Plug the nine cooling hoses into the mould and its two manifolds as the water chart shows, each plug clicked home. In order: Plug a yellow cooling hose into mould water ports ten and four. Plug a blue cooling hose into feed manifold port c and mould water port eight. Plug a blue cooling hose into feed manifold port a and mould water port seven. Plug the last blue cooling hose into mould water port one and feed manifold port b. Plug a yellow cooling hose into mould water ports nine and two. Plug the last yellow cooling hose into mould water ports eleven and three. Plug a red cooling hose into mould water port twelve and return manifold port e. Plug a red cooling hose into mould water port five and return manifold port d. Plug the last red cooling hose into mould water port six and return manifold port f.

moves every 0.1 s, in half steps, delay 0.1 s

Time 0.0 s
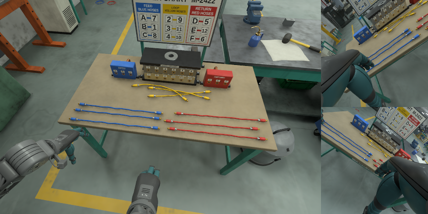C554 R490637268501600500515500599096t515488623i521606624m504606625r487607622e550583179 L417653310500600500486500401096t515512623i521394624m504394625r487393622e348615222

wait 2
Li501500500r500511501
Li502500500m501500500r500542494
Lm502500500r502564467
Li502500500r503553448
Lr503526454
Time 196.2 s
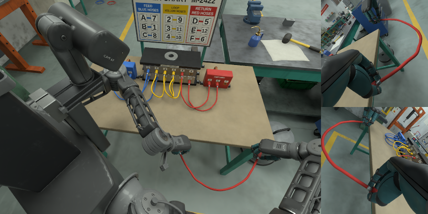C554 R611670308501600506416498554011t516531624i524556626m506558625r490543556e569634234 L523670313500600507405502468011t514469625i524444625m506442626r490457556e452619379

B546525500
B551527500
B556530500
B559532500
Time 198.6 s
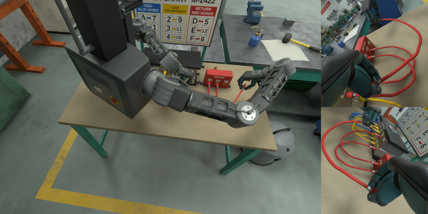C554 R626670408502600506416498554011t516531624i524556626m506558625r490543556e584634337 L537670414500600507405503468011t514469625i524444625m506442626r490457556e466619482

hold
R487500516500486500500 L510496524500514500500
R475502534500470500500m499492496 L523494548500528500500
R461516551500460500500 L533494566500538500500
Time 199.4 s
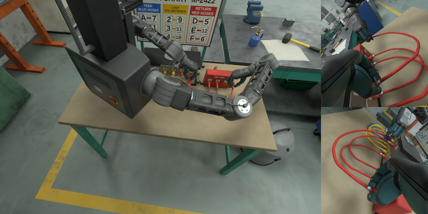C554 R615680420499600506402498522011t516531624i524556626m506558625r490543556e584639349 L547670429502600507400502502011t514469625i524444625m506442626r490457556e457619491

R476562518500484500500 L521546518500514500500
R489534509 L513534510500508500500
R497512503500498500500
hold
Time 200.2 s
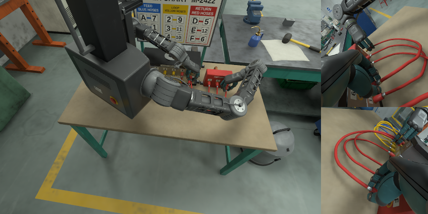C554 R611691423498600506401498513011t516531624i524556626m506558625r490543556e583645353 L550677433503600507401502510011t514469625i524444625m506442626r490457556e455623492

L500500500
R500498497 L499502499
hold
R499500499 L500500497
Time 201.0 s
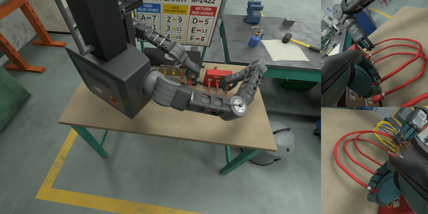C554 R611691423498600506401498513011t516531624i524556626m506558625r490543556e583645352 L550677432503600507401502511011t514469625i524444625m506442626r490457556e455623492

R501502518 L500500511508512497500
R501500513 L500500508
R501500510 L501500507
R503500508 L501500510
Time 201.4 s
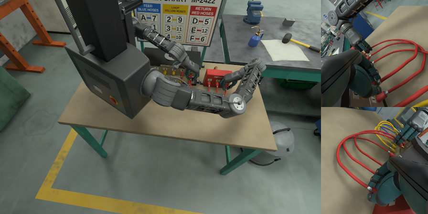C554 R611691426499600508400498509011t516531624i524556626m506558625r490543556e582645356 L550677434504599512402502518011t514469625i524444625m506442626r490457556e455622492

R503498511 L503498514
R503498514501500499500 L503498517501498501500
R501498513507500499500 L501498516506498500500
R501496513513500499500 L501498516513500499500
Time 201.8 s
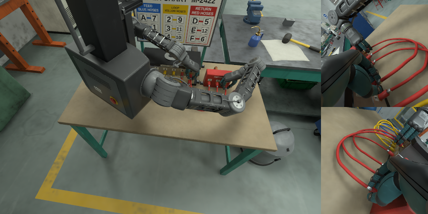C554 R611692428499600508400498509011t516531624i524556626m506558625r490543556e582645359 L551677437504599512402502517011t515469625i524444625m506442626r490457556e454622493

R501496513514500497500 L501498516514500497500
R501496513514500497500 L501498513514500497500e507482496
R503496514516500499500 L501500516514498497500
R504496516516500499500t498514496i497492497m500493497 L503498517513498499500
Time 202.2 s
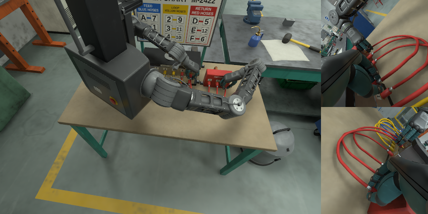C554 R611691429500599516400499508011t517531624i525557626m506558625r490543556e582645356 L550677437506598521402502518011t517469625i524444625m506442626r490457556e455620492

L503498517508498500500
hold
hold
R503494508504498499500t498517494i498489496m500490495 L501498510504500499500t500478492i497510496m499512494r500500501
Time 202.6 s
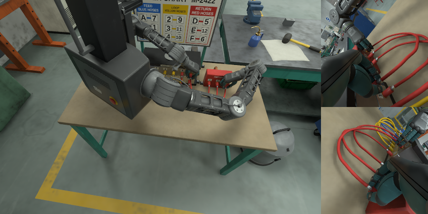C554 R612692430501598521400499508011t517532624i524557626m506558625r490543556e582646354 L551677438506597525402502518011t517469625i524444625m506442626r490457556e456618492

R504494507506498500500t500531486i496482492m499484491r500500501 L500498508506500500500t502465484i496517493m499518490
Rt502543476i495475488m498478487 L500498508506500500500t504453473i494524488m498525485
R503496511504498499500r499500500 L500498511
R506494520i496474487m498477486r500500499 L500498520t504453473
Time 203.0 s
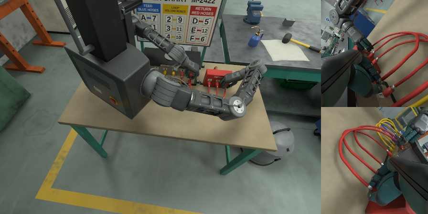C554 R612691429500597522400499507009t517533624i523557626m506558625r490543557e582646353 L550677438506596527402501518009t517468625i525445625m509442626r490457557e456618492

R507492527504496499500 L502498530503500500500t505453472i493524488r500499499
R504492527i495474487 L500498531m498525485
hold
R504494524
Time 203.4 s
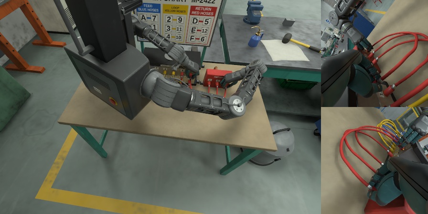C554 R612691430500597523400499504009t517534623i524557626m507558625r490543556e582646356 L550677439507596527402502520009t518467624i525444626m506442626r490457556e455618492

hold
L502500527
R504492527507500499500 L502500530506498500500
R507490530 L502500535
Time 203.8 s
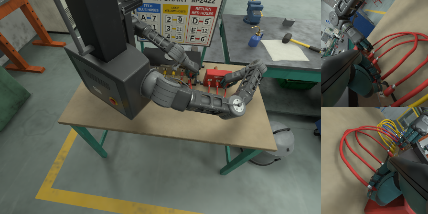C554 R612691430500597523400499504009t517534623i524557626m507558625r490543556e582646356 L550677439507596527402502520009t519466624i526444626m506442626r490456556e455618492

R507490535510500499500t504541476m498478487 L503498542508498500500
R507490541511500497500 L502498549510496499500
R507490541511500497500 L502498552510494499500
R509490540 L502500547508494500500
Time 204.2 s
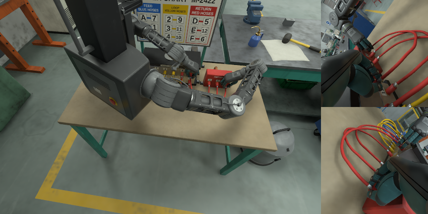C554 R613691431500597525400499503009t518535623i525558626m505559625r490543556e582646357 L550676440508595529402502521008t519466624i526443626m506442626r490456556e454617493

R507490541510502499500
hold
L502500547
hold
R506490537 L502500544
R504494521504502499500 L502500527503498500500
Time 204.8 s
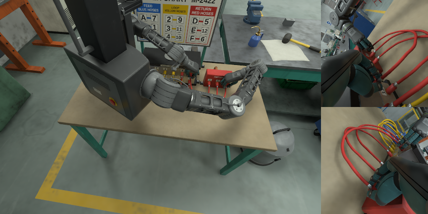C554 R613691431500596527400499502008t519535623i525559626m505559625r490543556e582646357 L550676440508595530402502521008t520465624i526443626m506441626r490456556e454617493

R501498504501500499500t502531485i495479491m500482491e503494480 L501500507500500500500t501464482i493521491m499521489
R500498503t500512497i498493498m500494498e503496483 L500500506t500487496i498507498m500507497
Rt500499500i499502500m501502500e503498494 L500500506t500501500i499498500m500499500
Rt499498500i498504500m503505501 Lt499502500i498496500m500496500
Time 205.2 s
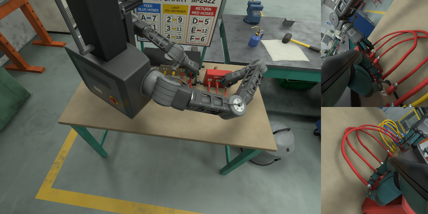C554 R613691432500596527400500501008t520534623i528558626m501557624r490543556e582645355 L550676440509595529402502521009t521467624i529443626m506442626r490456556e455618493

Rt499496499i500505499m501506500 Lt499504500i499495500m500495500
Rt497491500i499511499m501510500r500498504 Lt497510499i499487499m500489499r500502504
Rt496491500i498510498m502507500 Lt496509500i498488498m500491499
R500500500t497495501i498505499m502504500r500498509 Lt496504500i497493499m500495500r500503509
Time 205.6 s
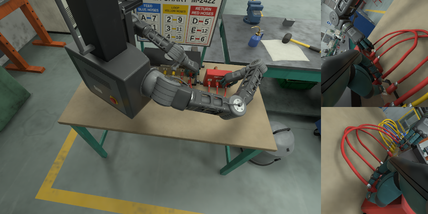C554 R613691432500596528400500502020t519530623i526565626m504565625r490542556e582645354 L550676441508595530402502521020t519471624i527436626m506436626r490457556e455618492

Rt498499501i499499500r500499508 Li498500500
Rr500500508 Li499503500m500502500r500501506
R500494497499500501500m500499500r500500506 L500496497r500500507
R499468476r500500504 L496474479r500499506
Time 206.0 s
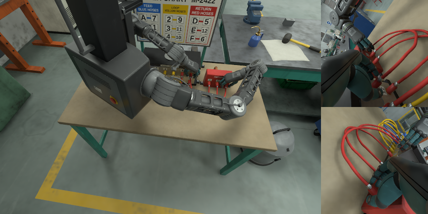C554 R613691431501596528400500502029t515525624i524569625m506569625r490540566e582645354 L550676440508595530402502521030t516476624i524430626m506431626r490460565e455618492

R497440449r500500499 L493448453r500499505
R494426418r500500497 L488444418r500500499e532466473
R488426398 L483454393r500500496e547482456
R484426388499502501500e490442385 L483460384e554492446
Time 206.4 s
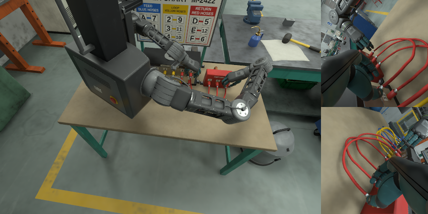C554 R612680422500596527400500502028t515525624i524569625m506568625r490540568e583641343 L549668432508595530402502520029t516475624i524431625m506432625r490460570e459613489

R481430386r500500499e483424387 L481466383
R484426386 L483462384
R485432390 L483468387501500501500
R486440404 L486472401
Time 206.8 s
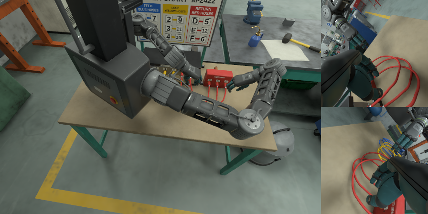C554 R608665398501596527400500503028t515525624i524569625m506568625r490540566e580625320 L545660407508595530402502520029t516475624i524431625m506432625r490460566e470611477

R488452424501502501500 L488480427
R493472456 L494490466
hold
hold
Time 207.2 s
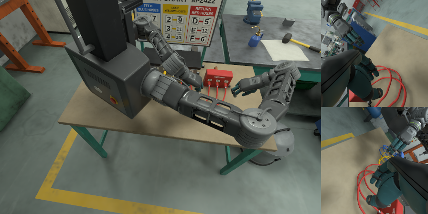C554 R606654382501596527400500504028t515525624i524569625m506568625r490540566e572605307 L543656391508595531402502520029t516475624i524431625m506432625r490460566e477609466

hold
R501500499
hold
L500500500
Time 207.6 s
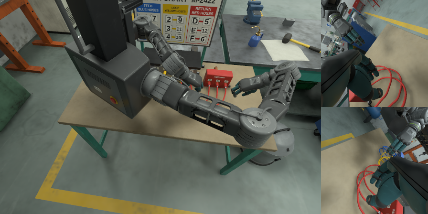C554 R606654382501596527400500504028t515525624i524569625m506568625r490540566e572605307 L543656392508595531402502520029t516475624i524431625m506432625r490460566e477609466

hold
hold
hold
hold
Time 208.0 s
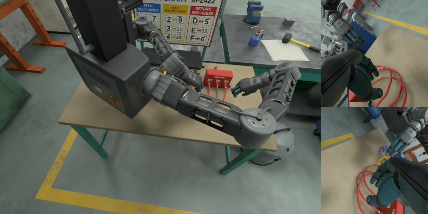C554 R606654382501596527400500504028t515525624i524569625m506568625r490540566e572605307 L543656392508595531402502520029t516475624i524431625m506432625r490460566e477609466

hold
hold
hold
hold
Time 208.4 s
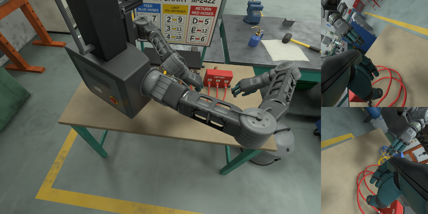C554 R606654382501596527400500504028t515525624i524569625m506568625r490540566e572605307 L543656392508595531402502520029t516475624i524431625m506432625r490460566e477609466

done
